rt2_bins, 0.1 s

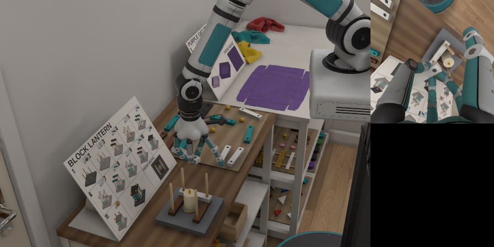R 510 220 182, 0 -1 -100, 52 85 -1, 21, tips 0 -19 147, 93 -30 143, 11 15 147, -11 14 147, -94 -30 143. Base. Camera 230 1394 1074, 21 -82 -54, -98 -22 -5

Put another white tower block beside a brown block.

0 125 143 127 129 127 143 245 128 128 128 128 128 128 128 128 128 128 128 128 128 128 128 128 128 128
